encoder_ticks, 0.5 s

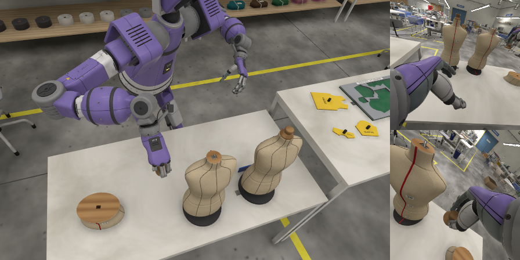R joints -14 81 39 133 55 -82 64, 392 -385 1053, -1 0 -100, 90 -44 -1, 23, tips 15 26 124, 24 64 125, 6 65 125, -10 43 56. L joints -29 58 30 141 93 -43 16, 279 173 993, -16 -69 -71, -97 25 -2, 77, tips 15 -1 125, 21 -93 126, 4 -93 126, -12 -93 122. Torso joints 476. Base. Camera 715 -674 1788, -36 51 -78, 76 65 7
1893,2975,2490,3564,2673,1113,2777,23,15,26,124,24,64,125,6,65,125,-10,43,56,1716,2713,2384,3653,3101,1558,2233,77,15,-1,125,21,-93,126,4,-93,126,-12,-93,122,476,0,0,2048

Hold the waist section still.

1937,3186,2564,3441,2902,1182,2712,9,16,40,120,22,56,123,6,60,122,-10,43,56,1869,2536,2047,3540,2830,1719,2363,78,15,-1,125,21,-93,126,4,-93,126,-12,-93,122,476,0,0,2048
